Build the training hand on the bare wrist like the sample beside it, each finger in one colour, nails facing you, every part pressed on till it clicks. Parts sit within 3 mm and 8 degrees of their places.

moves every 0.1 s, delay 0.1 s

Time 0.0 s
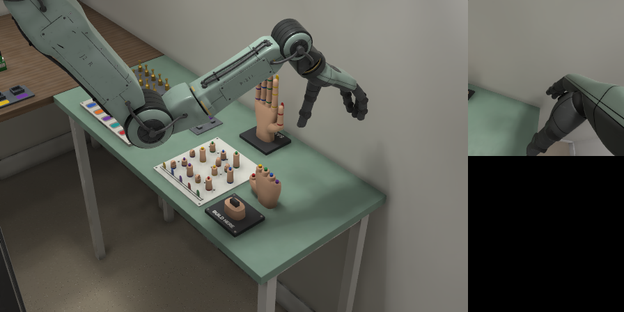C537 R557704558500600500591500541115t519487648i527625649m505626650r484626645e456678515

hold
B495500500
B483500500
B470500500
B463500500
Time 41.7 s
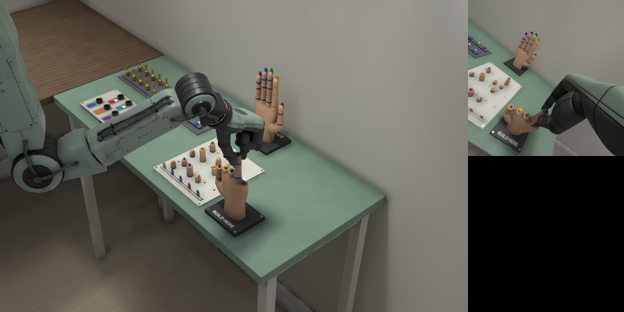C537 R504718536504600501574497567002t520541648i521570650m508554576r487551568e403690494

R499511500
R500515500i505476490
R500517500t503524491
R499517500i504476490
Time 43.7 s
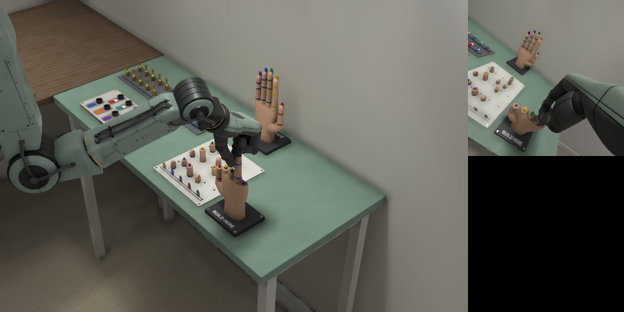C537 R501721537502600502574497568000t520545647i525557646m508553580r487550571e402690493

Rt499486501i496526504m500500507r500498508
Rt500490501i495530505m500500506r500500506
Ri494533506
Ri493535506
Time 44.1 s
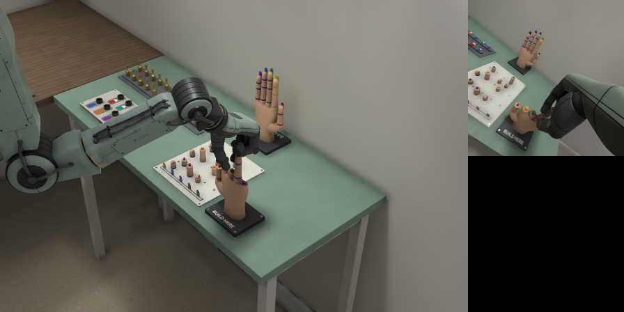C537 R500721536502600501573498568006t519532648i524563645m508553588r487548579e401690493

Ri492531504
Ri499497500
Ri502486499
R497499501i502485499
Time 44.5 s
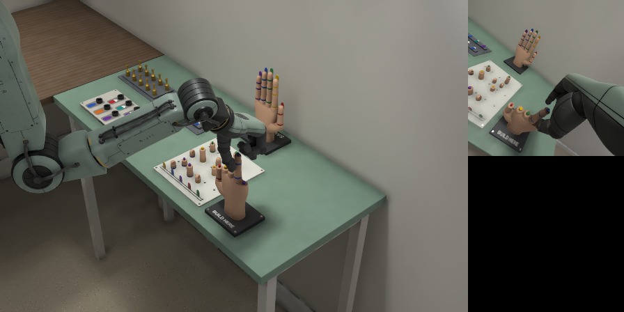C537 R504720536503600501574497567020t519531648i519588651m508553589r487549580e403690493

hold
hold
R501500499
hold
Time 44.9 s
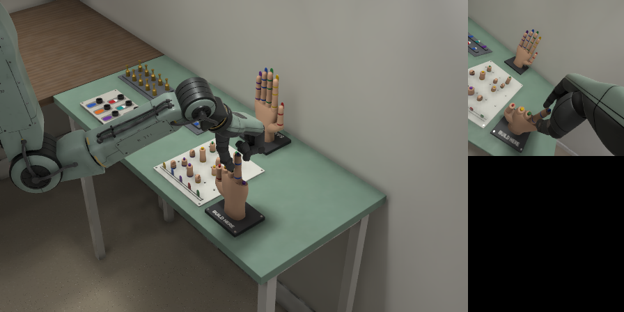C537 R504720536503600501574497567016t519531648i520581650m508553589r487549580e402690493

hold
hold
hold
hold
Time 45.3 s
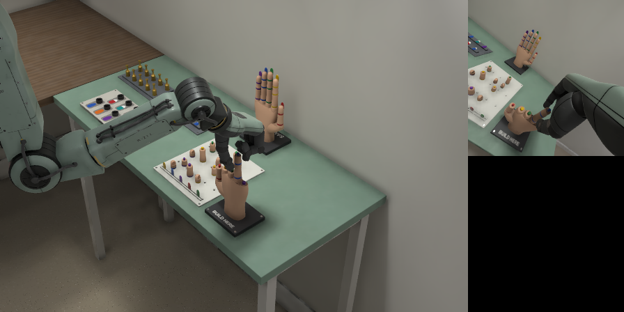C537 R503720536503600501574497567016t519531648i520581650m508553589r487549580e402690493

R500498500
R500496500
R500496500
R500498500
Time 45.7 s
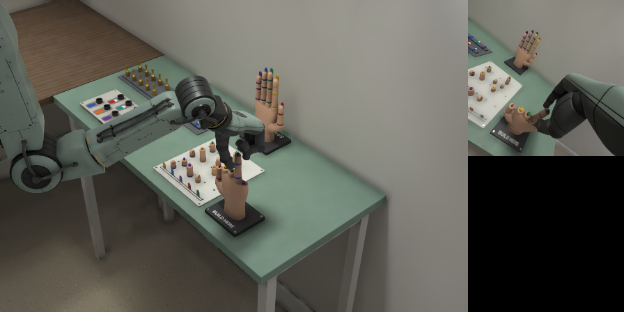C537 R503719536504600501574497567016t519531648i520581650m508553589r487549580e403690494

R500499500
hold
hold
R499490502496498497500i500499500
R497480504492495494500
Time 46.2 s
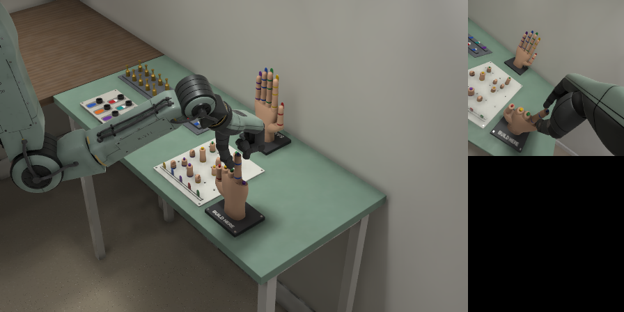C537 R503717536505600499573497568016t519531648i520581650m508553589r487549580e403690494

R493477508489492491500t501508498i501491498m500500499r500500498
R489481512487490488500t500500501i500499500m500500501r500499500
R486491518487490488500t500501500i500499500
R485502521490491489500t501513497i502488497m500500498r500500498
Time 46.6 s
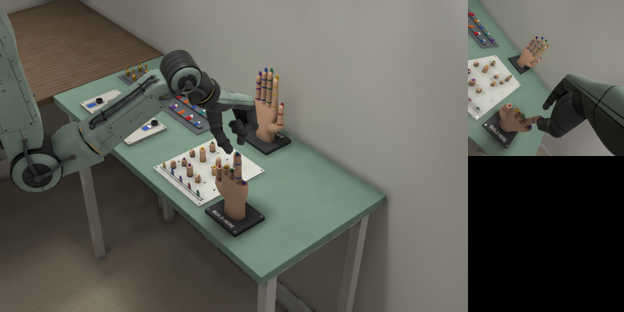C537 R500709540523596483563499578012t519533649i521578650m508553590r487548580e400690494

R487513525494495494500t500501500i500501500m499500500r500501500
R491520527t500506499i500495499m500500499r500501499
R494525528t499493502i498507502m500500501r500500501
R495527528i499504501
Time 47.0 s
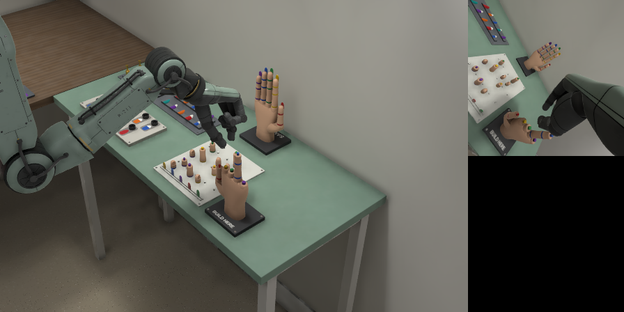C537 R496717552528593478560501580004t520539648i521573649m508553589r487549579e397690493

R495527527m500500501
R495526526
R496526527
R496527527
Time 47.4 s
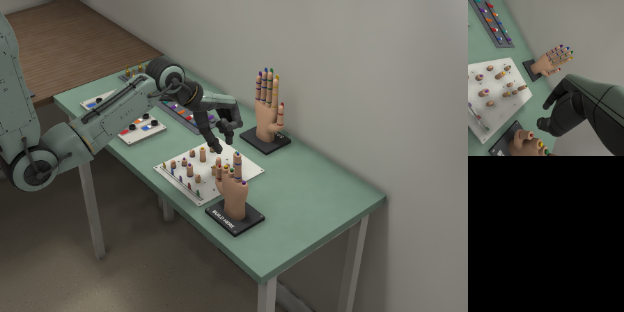C537 R494729564528593478560501580011t519535649i521577650m508553590r487548579e398690495

R496527526
R496527526
R496526527
R495526527
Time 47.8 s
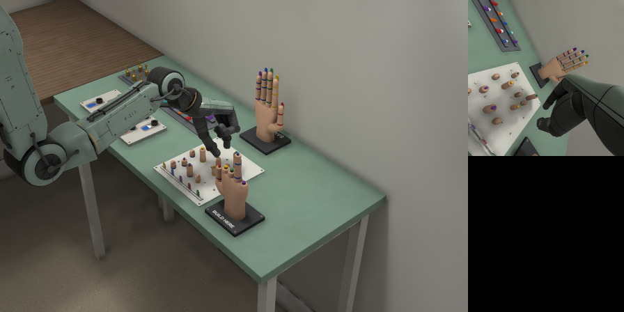C537 R492741576528593478560501580011t519535649i521577650m508553590r487548579e401690500

R496526527
R496526526
R496522522
R497517516
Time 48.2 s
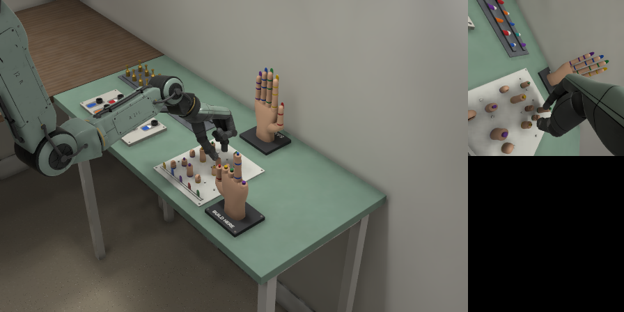C537 R490752587528593478560501580011t519535649i521577650m508553590r487548579e405689506

R499508509
hold
R500500500
hold
hold
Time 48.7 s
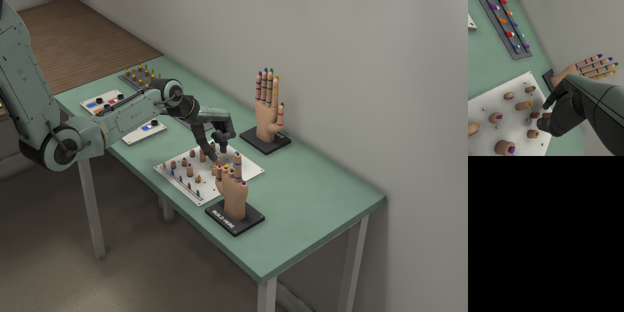C537 R490754589528593479560500580011t519535649i521577650m508553590r487548579e406688507

hold
R500506499
R500513499
R500516499
R500514499
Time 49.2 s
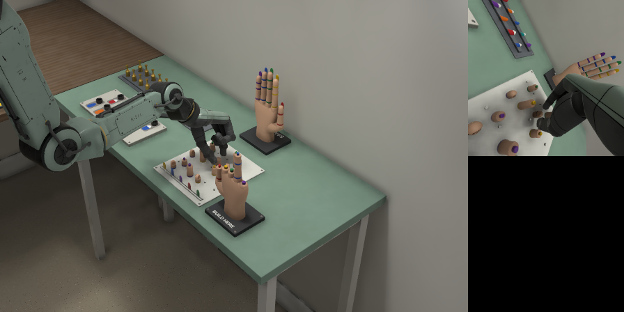C537 R490757589528594479560500580011t519535649i521577650m508553590r487548579e406688508

R500509499
hold
hold
Rt500503500
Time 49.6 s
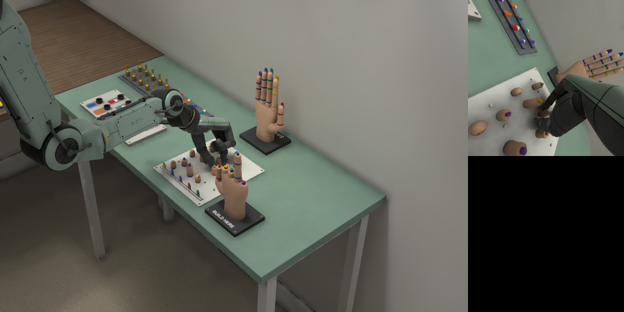C537 R490761589528593479560500580011t519535649i521577650m508553590r487548579e407688508

Rt500506500i500497501
hold
Rt500505500i500495500
Rt500505500i501493500
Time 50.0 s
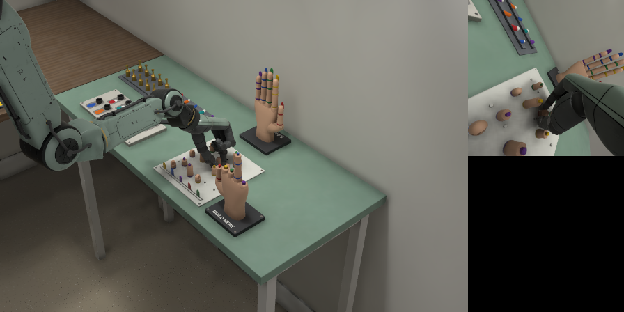C537 R490761589529594479560500580005t519540649i521576651m508553590r487548579e407688508

Rt500505500i501493500
Rt500501499i500496499
Rt501505498i501494497m500500498r500500499
Rt502509497i502490496m500499496r500500496
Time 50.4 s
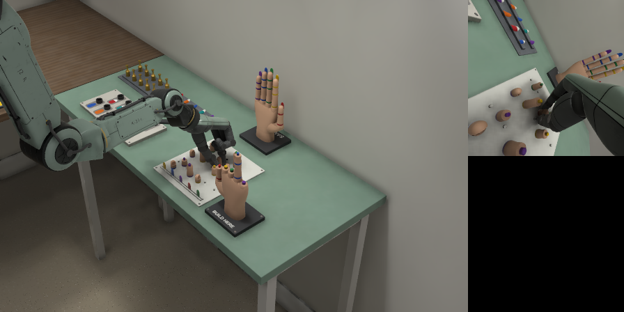C537 R490761589529593479560500580002t519541649i521573651m508553590r487548579e407688508

Rt501510497
R500500500m500500496r500500496
R499497500m500500496r500500497
R500492500m500500496r500500497
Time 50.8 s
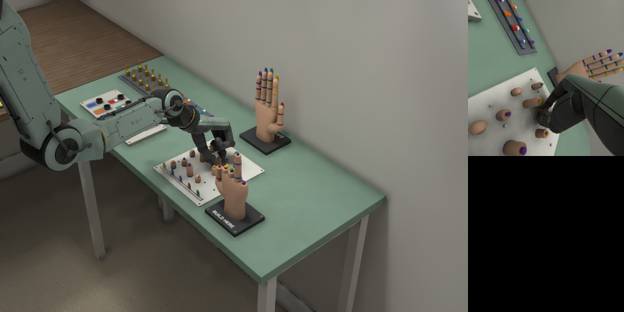C537 R490761589528594479560500580001t519542648i521572650m508552585r487549575e406688508

R500481498500498499500m500500496r500501497
R500471495501497499500
R500463486501496499500m500500496r500501497
R501458476501495499500
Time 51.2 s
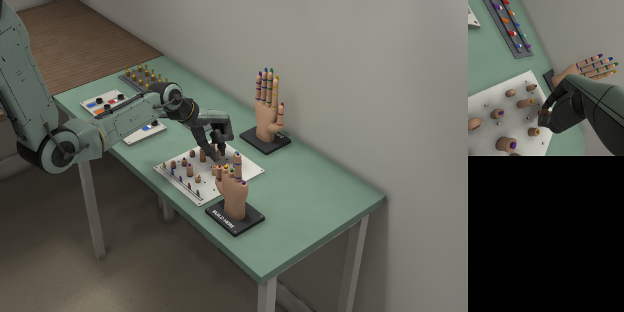C537 R490753588530593480558499582001t519542648i522572650m508553581r487549571e405689505

R502461467501495500500m500500497r500501497
R502466460501495500500
R502470457501495499500t502508498m500501498r500502499
R502472456501495499500
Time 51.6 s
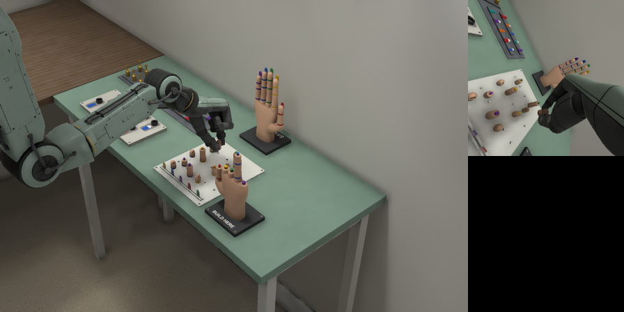C537 R490734572533593486550496587001t519542648i522572650m508553577r487551568e396690493

R502478454501495499500
R502487456501495500500
R502499466500496500500
R502508479500498499500
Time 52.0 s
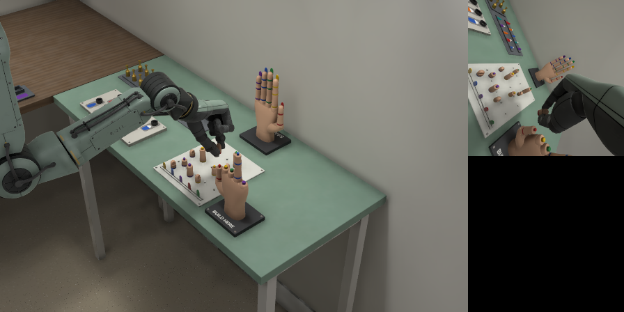C537 R491726553535593491543493590001t520542648i522572650m508553576r487552568e388690489

R501509490
hold
hold
hold
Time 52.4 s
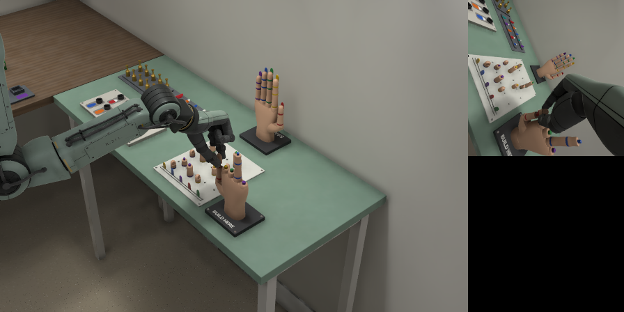C537 R491729550536593491542493591001t520542648i522572650m508553576r487552568e386690488

hold
R501500499
R501501498500501500500
R501503499
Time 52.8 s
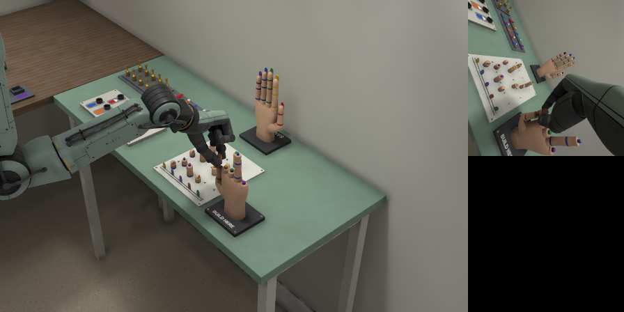C537 R492729549535593491542493590001t520542648i522572650m508553576r487552568e386690488

R500504500
R500504500
R500504500
R500504500
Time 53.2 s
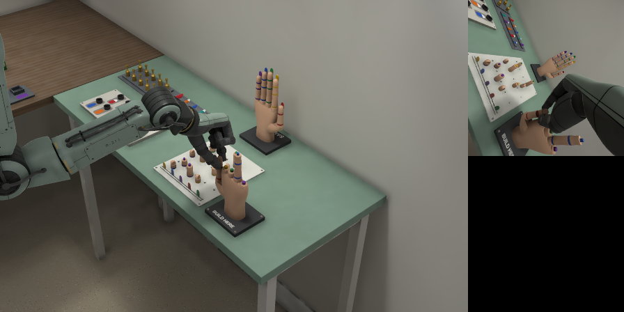C537 R492731549536593491543493590001t520542648i522572650m508553576r487552568e386690488

R500503500
hold
R500501500
hold
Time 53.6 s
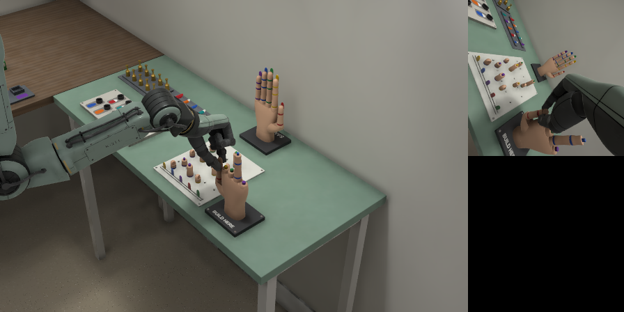C537 R492731549536593491543493590001t520542648i522572650m508553576r487552568e386690488

hold
Rt501507498i500494498
Rt500502499i500498499
Rt500499500i500501500
hold
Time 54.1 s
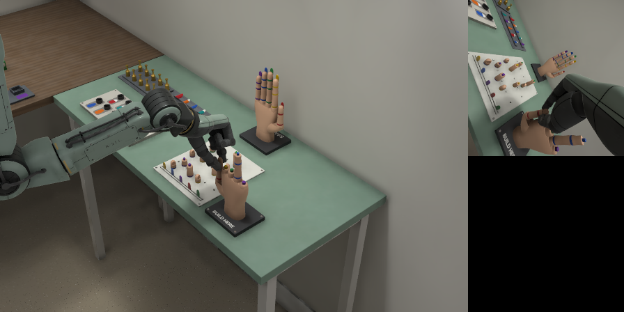C537 R492731549535593491543493590001t519542648i521572650m508553576r487552568e386690488

Rt500499500i500501500
hold
Rt501497500i500503500
Rt501493500i500506500m500499503r500499503
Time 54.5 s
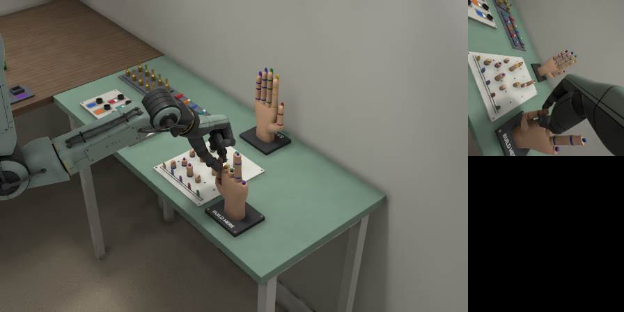C537 R492732549535593491542493590005t519540648i521574650m508553576r487552568e386690488

Rt500492500i499507500m500500505r500499506
Rt500494500i499504500m500497507r500499506
Rm500500508r500499506
Rr500498505
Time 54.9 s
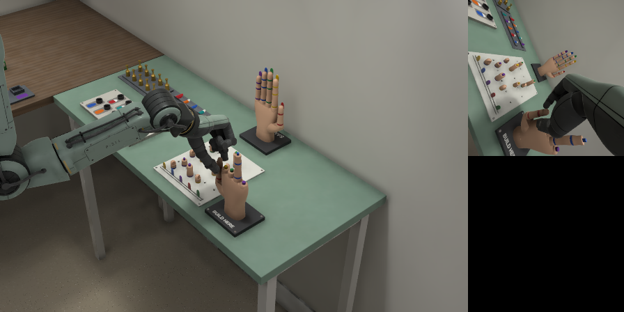C537 R492732549535593491543493590014t519532648i520581650m508551583r487550575e386690488

R500500500500501500500m500502504r500498505
R500500500500505502500m500500503
R501499500501509503500m500500503
R501499501502510504500
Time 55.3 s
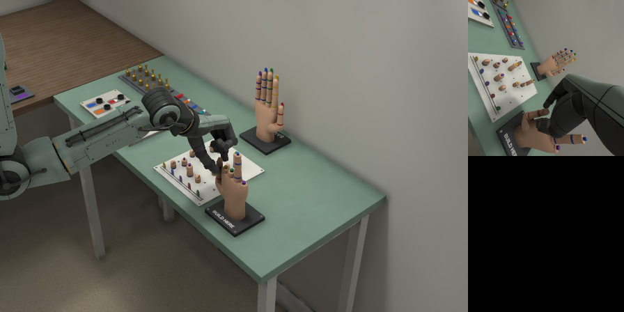C537 R492732549533594489547494588015t519532648i520581650m508552588r487548580e386690488

R501500501502511504500
R501500500501511503500
R501500500501511503500
R501499500502511504500
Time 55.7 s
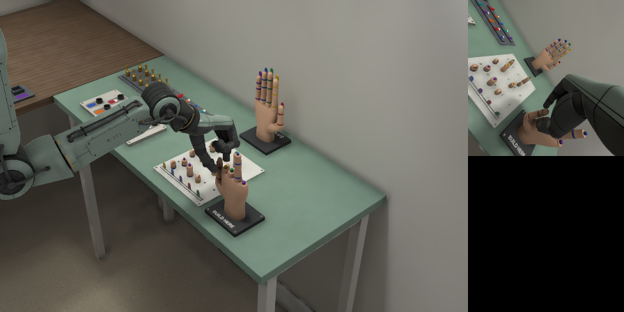C537 R492732549526596487561494579015t519532648i520581650m508553589r487548580e388690488

R500500500502511504500
R501500500502511503500
R501499500502511503500
R501499500503511503500
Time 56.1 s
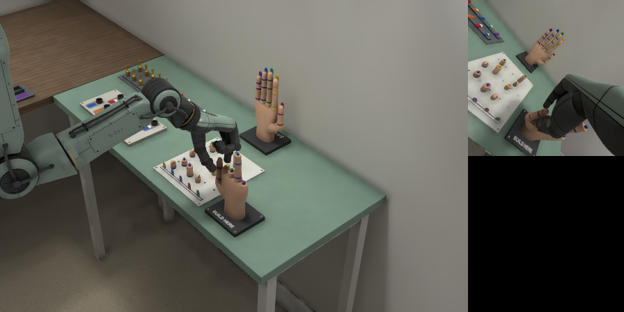C537 R492732549518597486574496567015t519532648i520581650m508553589r487548580e390690489

R501499500503510503500
R501500500503510503500
R501500500503511503500
R500500500503511503500
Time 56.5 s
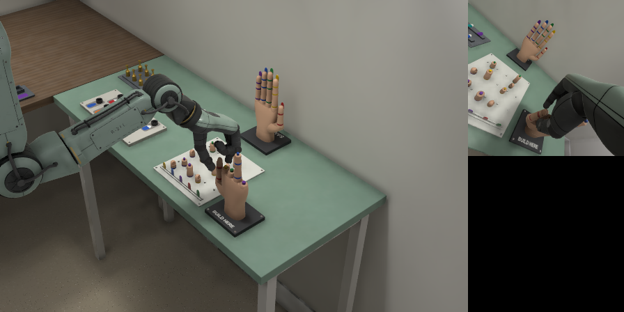C537 R492732549510599489586497552015t519532648i520581650m508553589r487548580e392690490

R500500499502511502500
R501500499503511502500
R501499500503511502500
R501499500503511502500
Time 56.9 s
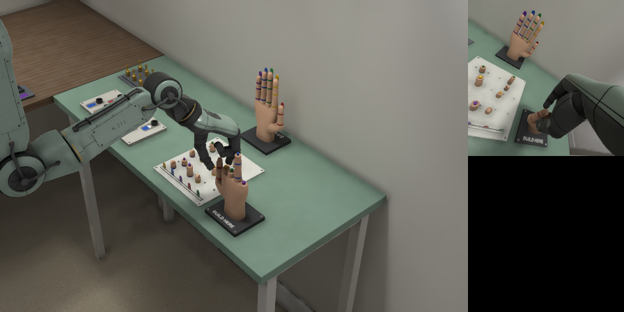C537 R492732549506599492592498538015t519532648i520581650m508553589r487548580e392690491

R500500500504510502500
R500500499504510502500
R500500499503511502500
R500500499503511501500
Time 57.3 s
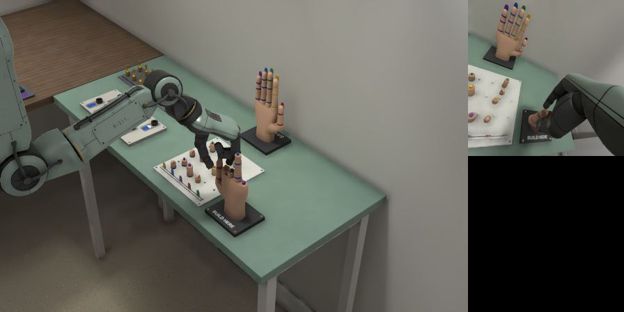C537 R492731549501600497598499520015t519532648i520581650m508553589r487548580e394690491

R500500499503510501500
R500500500502506501500
hold
hold
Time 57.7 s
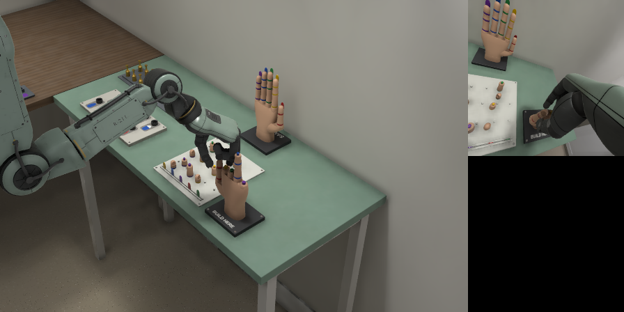C537 R492731549500600500599500511015t519532648i520581650m508553589r487548580e394690492

R500500500500500500500
Rt500501500i500498500
Rt500504500i500495500
Ri500494500
Rt500504500i501494500
Rt500503500i501494500
Rt500503500i501494500
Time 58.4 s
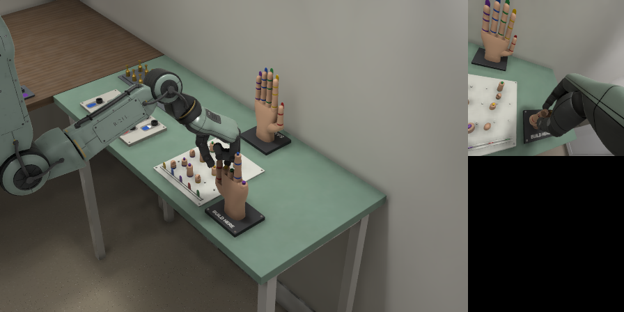C537 R492731549500600500599500511008t520536648i521575650m508553589r487548580e394690492

Rt500503500i501494500
Rt500504500i500499499
Rt500499500i500497499
Rt500503499i501494498r500500499
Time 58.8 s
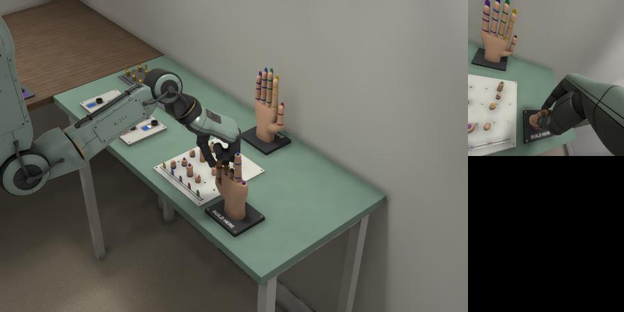C537 R492731549500600500599500511004t520539649i521571650m508553589r487548580e394690492

Rt500507498i501490497m500500496r500500497
Rt501509498i502489497r500500496
Rm500500496r500500496
Rm500500496r500500497
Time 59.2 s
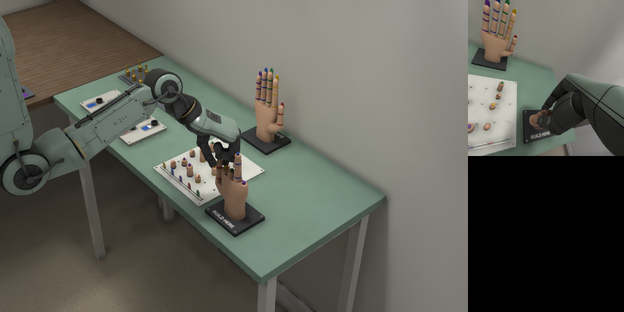C537 R492731549500600500599500511002t520540648i522569650m508553586r487548576e394690492

Rt501507498m500500496r500500497
Rm500500496r500500497
Rm500500496r500501497
Rm500500496r500501497
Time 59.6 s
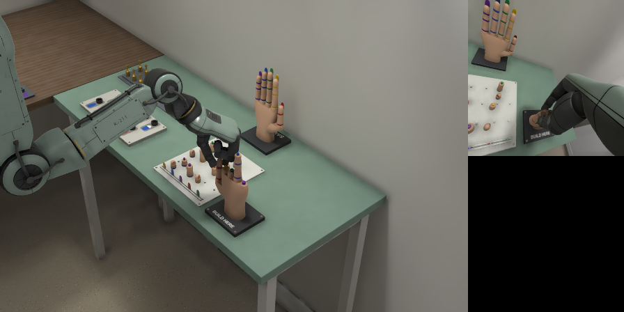C537 R492731549500600500599500511002t520540648i522569650m508553581r487549572e394690492

R500500499500495500500
R500500499500490500500m500501497r500501497
R500500500500488500500
R499500500500488500500
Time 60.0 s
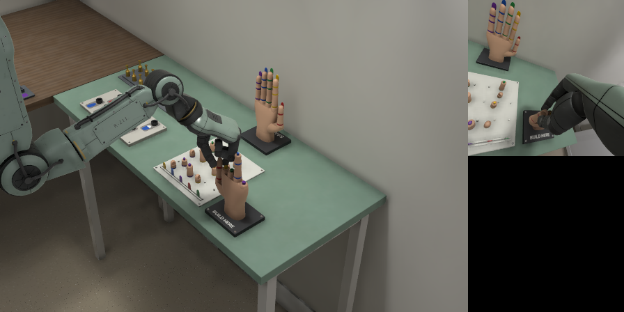C537 R492731549500600500598500520003t520539648i522569650m508554577r487550569e393690491

R500500500500488500500r499502499
R500500500500488500500
R500500500500488500500
R500500500500488500500
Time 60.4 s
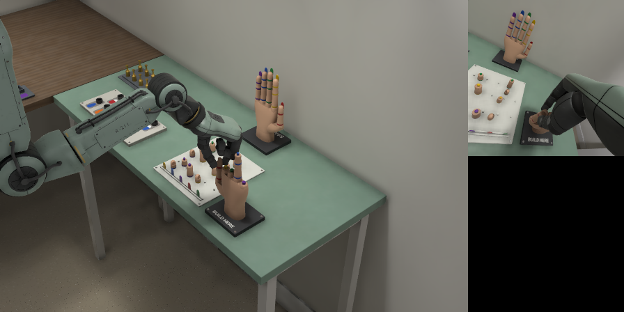C537 R492731549500600500592500538003t520540648i522569650m508554576r486552567e393690491

R500500500501488500500
R500500499501488500500
R500500499500488500500
R500500500500488500500
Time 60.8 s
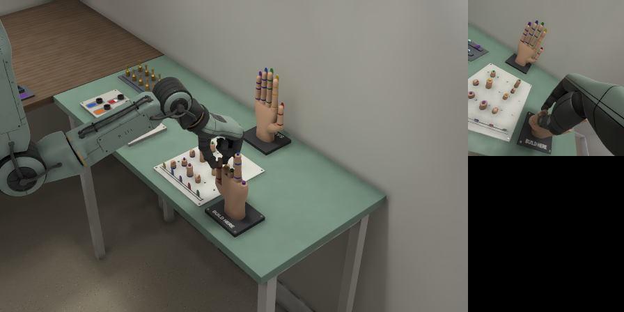C537 R492731549500600501584499555003t520539648i522569650m508554576r486552567e394690491

R499501500500489500500
R500501500500489500500
R500500500500488501500
R500500499500488501500
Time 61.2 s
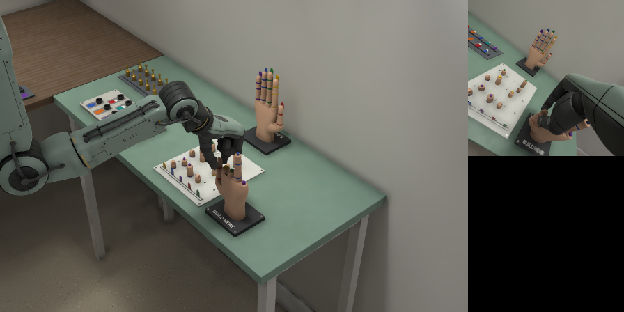C537 R492731549501600500573499569003t520539648i522569650m508554576r486552567e396690492

R500501500500488500500
R500501500500488500500
R500500500500488500500
R500500500500488500500
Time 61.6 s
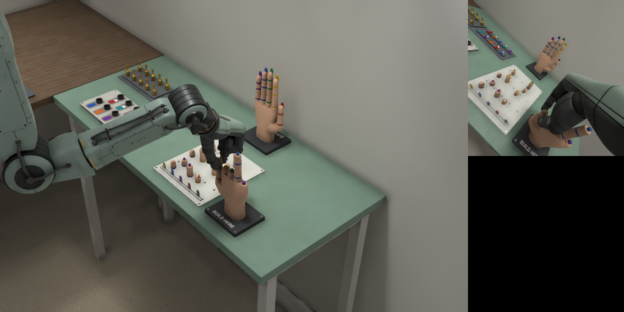C537 R492731549500600501559499581003t520539648i522569650m508554576r486552567e399690493

R500501499500488501500
R500500499500489501500
R500500500500494500500
hold
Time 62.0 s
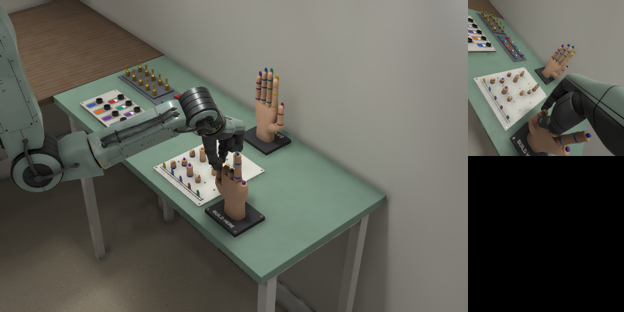C537 R493731549500600501544499590003t520539648i522569650m508554576r486552567e403690494

hold
hold
Rt501506498i501493498
Rt500502499i500498499
